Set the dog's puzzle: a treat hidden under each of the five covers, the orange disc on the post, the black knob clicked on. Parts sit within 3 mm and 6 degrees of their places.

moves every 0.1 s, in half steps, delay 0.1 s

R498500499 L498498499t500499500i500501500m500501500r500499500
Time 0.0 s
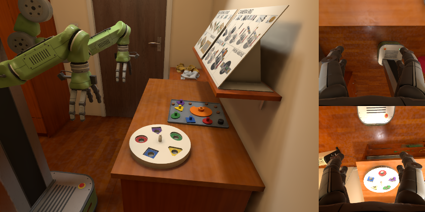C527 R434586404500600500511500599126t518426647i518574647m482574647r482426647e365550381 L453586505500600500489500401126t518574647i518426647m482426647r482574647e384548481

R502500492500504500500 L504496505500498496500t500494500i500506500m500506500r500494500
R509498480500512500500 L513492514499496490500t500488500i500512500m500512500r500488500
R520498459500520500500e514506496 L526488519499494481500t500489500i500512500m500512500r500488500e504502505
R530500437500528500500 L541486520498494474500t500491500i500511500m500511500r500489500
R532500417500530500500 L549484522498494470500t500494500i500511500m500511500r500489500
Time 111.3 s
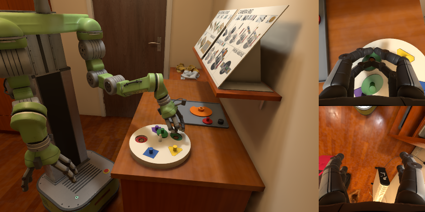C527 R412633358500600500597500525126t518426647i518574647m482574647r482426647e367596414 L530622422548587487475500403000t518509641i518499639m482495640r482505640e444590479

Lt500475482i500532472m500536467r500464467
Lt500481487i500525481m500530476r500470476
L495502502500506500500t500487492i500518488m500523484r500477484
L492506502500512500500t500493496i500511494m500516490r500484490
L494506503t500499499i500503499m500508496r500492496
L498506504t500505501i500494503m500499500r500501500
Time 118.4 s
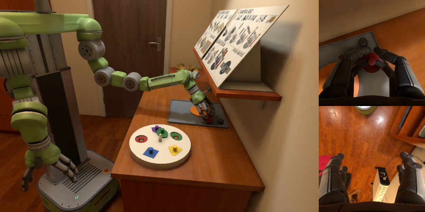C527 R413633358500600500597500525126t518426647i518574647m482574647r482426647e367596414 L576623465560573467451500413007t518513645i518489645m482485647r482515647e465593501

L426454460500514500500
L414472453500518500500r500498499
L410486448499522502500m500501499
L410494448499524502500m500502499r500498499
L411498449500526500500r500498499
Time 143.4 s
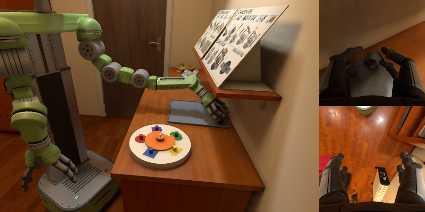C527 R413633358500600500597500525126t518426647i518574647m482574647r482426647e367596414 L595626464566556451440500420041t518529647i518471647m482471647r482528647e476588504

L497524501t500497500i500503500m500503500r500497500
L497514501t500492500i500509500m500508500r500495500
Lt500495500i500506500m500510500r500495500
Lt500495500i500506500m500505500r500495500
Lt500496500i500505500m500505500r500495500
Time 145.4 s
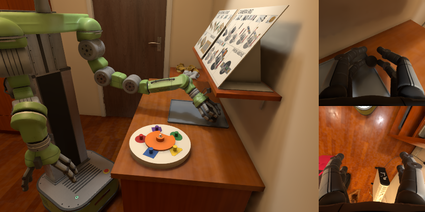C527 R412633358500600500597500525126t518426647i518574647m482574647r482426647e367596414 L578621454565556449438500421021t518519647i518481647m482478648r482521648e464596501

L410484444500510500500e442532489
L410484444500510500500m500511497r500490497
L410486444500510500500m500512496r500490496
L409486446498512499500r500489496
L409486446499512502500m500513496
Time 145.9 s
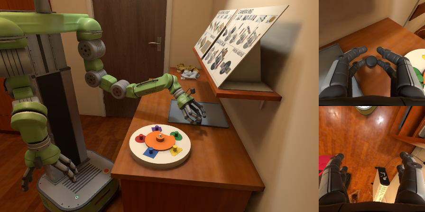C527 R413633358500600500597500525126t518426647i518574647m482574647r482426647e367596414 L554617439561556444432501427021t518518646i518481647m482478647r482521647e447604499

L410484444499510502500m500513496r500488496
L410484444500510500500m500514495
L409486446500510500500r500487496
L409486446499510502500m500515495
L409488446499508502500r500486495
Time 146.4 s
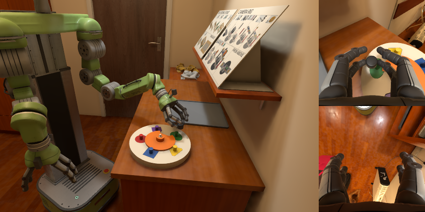C527 R412633358500600500597500525126t518426647i518574647m482574647r482426647e367596414 L529613424556556439426501433021t518518646i518481647m482479647r482521647e433607498

L414488449500508500500m500515495
L428492456500508500500m500516495r500485495
L445496468
L465504481m500517494r500484494
L482508490
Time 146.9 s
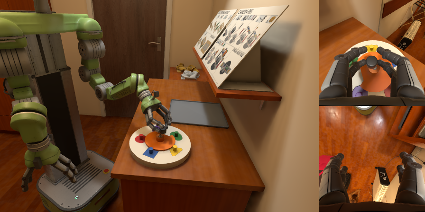C527 R412633358500600500597500525126t518426647i518574647m482574647r482426647e367596414 L509611412552556436422500437021t518518646i518481647m482479647r482521647e424608498

Lm500518494r500483494
L497502501
Lm500519494r500483494
Lm500519493r500482494
hold
Lm500520493r500481493
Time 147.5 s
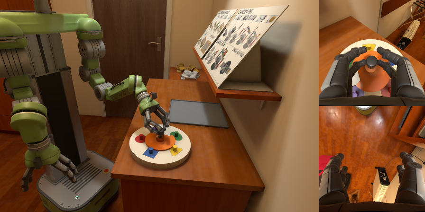C527 R412633358500600500597500525126t518426647i518574647m482574647r482426647e367596414 L508613411552556436422500437021t518518646i518481647m482479647r482521647e423609498

L501500503
Lm500521492r500480493
L501498503
hold
Lm500522492r500479492
hold
Lr500478492
Lm500523491
Lr500477492
hold
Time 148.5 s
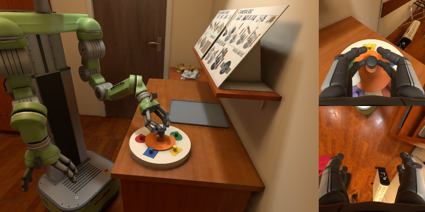C527 R412633358500600500597500525126t518426647i518574647m482574647r482426647e367596414 L508613411552556436422500437021t518518646i518481647m482479647r482521647e423609498

Lm500524491r500477491
Lr500476491
Lm500525490
L496500503r500475490
L494504506
L493506508
L497506505m500526489r500474489
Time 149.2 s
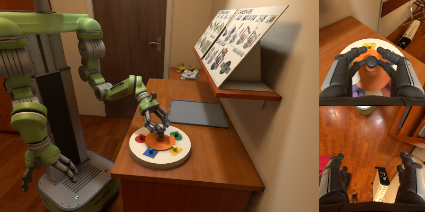C527 R412633358500600500597500525126t518426647i518574647m482574647r482426647e367596414 L508613412552556436422500437021t518518646i518481647m482479647r482521647e423609499

L499508502
L499508502
L499508502m500527489r500473489
L499508502
L499510502r500473488
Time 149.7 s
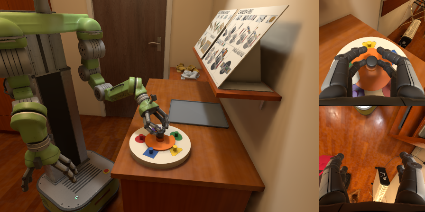C527 R412633358500600500597500525126t518426647i518574647m482574647r482426647e367596414 L508616412552556436422500437021t518518646i518481647m482479647r482521647e422610500

L499512502m500528488r500472488
L499516502
L499522502
L499528502r500471487
L499532502m500529488
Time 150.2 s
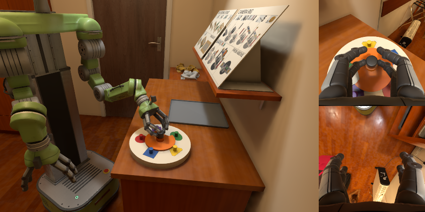C527 R412633358500600500597500525126t518426647i518574647m482574647r482426647e367596414 L508617412553555435422500437021t518518646i518481647m482479647r482521647e421611500

L499532502
L499534502m500530487r500471487
Lr500470487
hold
hold
L499526502
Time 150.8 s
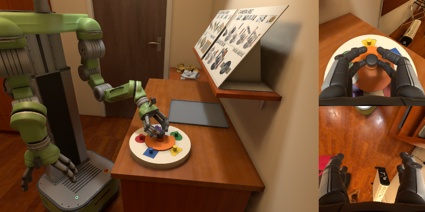C527 R412633358500600500597500525126t518426647i518574647m482574647r482426647e367596414 L507619412553555435422500437021t518518646i518481647m482480646r482520646e421612500

L499532502
L501534503r500470487
Lm500530487
hold
hold
L499522502r500469487
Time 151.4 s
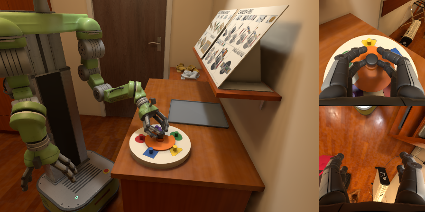C527 R412633358500600500597500525126t518426647i518574647m482574647r482426647e367596414 L507620412553554435422500437021t518518646i518481647m482481646r482520646e420612501

L499512502
Re500498500 L500500500e505504496
L499490502m500530487
L499490502
Lr500468486
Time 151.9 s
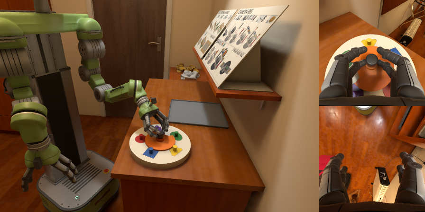C527 R413633357500600500597500525126t518426647i518574647m482574647r482426647e367596414 L508619412552556436422500437021t518518646i518481647m482481647r482520647e421612500

hold
hold
L499496502m500531486
L499500502t500503500i500497500m500528487r500470486
Lt500509500i500492500m500522489r500476488
Lt500514500i500486500m500515491r500483490
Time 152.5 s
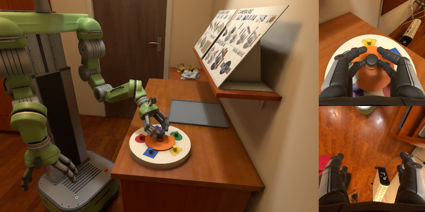C527 R412633358500600500597500525126t518426647i518574647m482574647r482426647e367596414 L507619412552556436422500437023t518520646i518480647m482481647r482520647e421612500

Lt500517500i500483500m500507494r500491493
Lt500514500i500485500m500502495r500496494
Lt500508500m500498497r500500496
Lm500495499r500503498
Lm500492501r500506500
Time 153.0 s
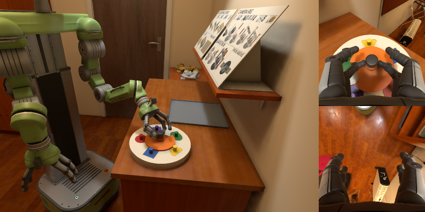C527 R413633357500600500597500525126t518426647i518574647m482574647r482426647e367596414 L508619412552556436422500437062t518539646i518461647m482478643r482522642e421612500

Lm500488503r500509502
Lm500486503r500513504
Lm500489502r500513503
Lm500493501r500509502
Lr500505501
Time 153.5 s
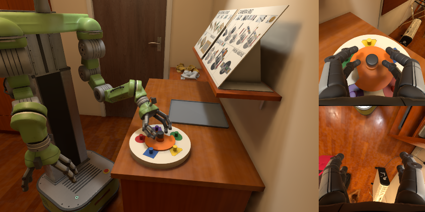C527 R413633358500600500597500525126t518426647i518574647m482574647r482426647e367596414 L508619412552556436422500437063t518540647i518460647m482462646r482536646e421612500

hold
hold
L499476502
L501452503t500503500i500497500m500497500r500503500
L512432511
L524424522
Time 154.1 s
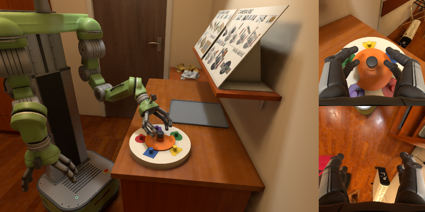C527 R412633358500600500597500525126t518426647i518574647m482574647r482426647e367596414 L508614412552556436422500437064t518540647i518460647m482460646r482540647e422610499

L543430537t500504500i500496500m500496500r500504500
L558442548t500502500i500498500r500503500
L564454553t500505500i500495500m500494500r500506500
L563458555t500502500i500498500m500497500r500503500
L551464544t500506500i500494500m500494500r500506500
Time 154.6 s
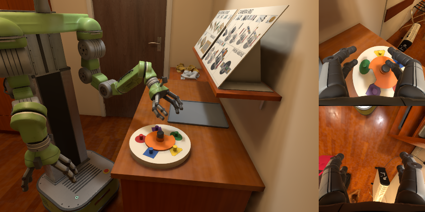C527 R412633358500600500597500525126t518426647i518574647m482574647r482426647e367596414 L520597422552556435422500437073t518545647i518455647m482455646r482545647e432603497

L536474531i500495500
L518486517
hold
hold
hold
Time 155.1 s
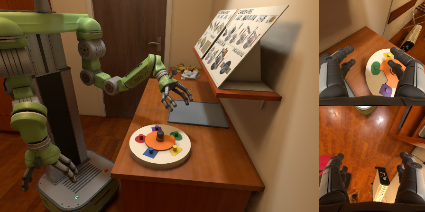C527 R413633358500600500597500525126t518426647i518574647m482574647r482426647e367596414 L529591429552556436422500437085t518551647i518449647m482449646r482551647e439599497

hold
hold
L497500501
hold
hold
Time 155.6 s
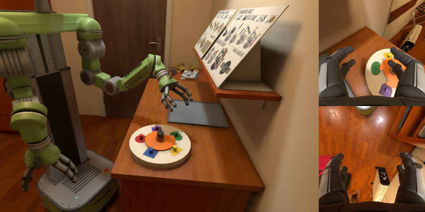C527 R413633358500600500597500525126t518426647i518574647m482574647r482426647e367596414 L529592429552556436422500437085t518551647i518449647m482449646r482551647e438599497

hold
hold
hold
hold
hold
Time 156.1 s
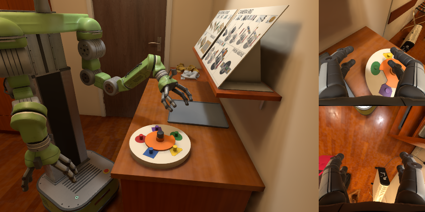C527 R412633358500600500597500525126t518426647i518574647m482574647r482426647e367596414 L529592429552556436422500437085t518551647i518449647m482449646r482551647e438599497

done
